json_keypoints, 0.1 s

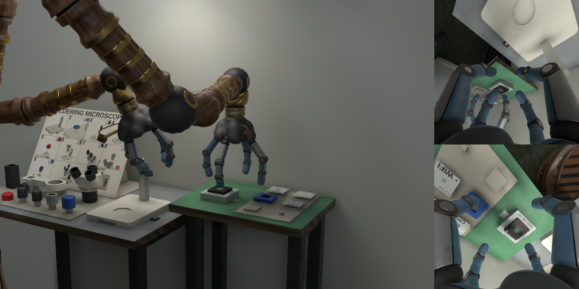R 669 52 883, -1 0 -100, -62 79 0, 151, tips 0 -89 179, 83 0 179, 0 82 179, -82 0 179. L 458 150 913, 40 -10 -91, -54 78 -32, 67, tips 0 44 178, 43 0 179, 0 -43 178, -43 0 179. Base. Camera -46 -1471 1367, 39 89 -23, 92 -40 1
{"right": {"points": [669.8, 52.4, 1002.6, 721.8, -15.1, 882.4, 616.3, 119.3, 882.7], "thumb": [0.0, -88.5, 179.1], "index": [82.9, 0.0, 179.1], "middle": [0.0, 82.0, 178.8], "ring": [-81.7, 0.0, 178.7]}, "left": {"points": [410.1, 161.7, 1022.6, 434.4, 184.0, 899.2, 481.5, 116.2, 927.0], "thumb": [0.0, 43.6, 178.4], "index": [43.3, 0.3, 178.5], "middle": [0.0, -43.1, 178.3], "ring": [-43.4, 0.3, 178.6]}, "base": [0.0, 0.0, 0.000]}

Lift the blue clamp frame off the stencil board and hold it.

{"right": {"points": [693.3, 38.8, 997.0, 740.0, -21.7, 876.9, 645.4, 99.1, 877.2], "thumb": [0.0, -80.5, 179.1], "index": [71.9, 0.0, 179.1], "middle": [0.0, 69.9, 178.8], "ring": [-69.7, 0.0, 178.7]}, "left": {"points": [410.3, 161.7, 1022.5, 434.5, 184.1, 899.1, 481.7, 116.2, 926.9], "thumb": [0.0, 43.7, 178.4], "index": [43.4, 0.3, 178.5], "middle": [0.0, -43.0, 178.4], "ring": [-43.5, 0.3, 178.5]}, "base": [-0.1, 0.0, 0.000]}
